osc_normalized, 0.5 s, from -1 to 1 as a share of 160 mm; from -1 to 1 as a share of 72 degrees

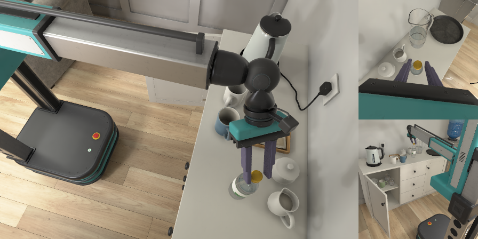R 1010 -180 1023, 29 -50 -82, -87 -49 0, 46. Camera 840 -374 1612, -10 45 -89, 97 26 2

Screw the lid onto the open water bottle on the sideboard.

[0.004, 0.002, -0.004, 0.000, 0.001, 0.307, 0.29]
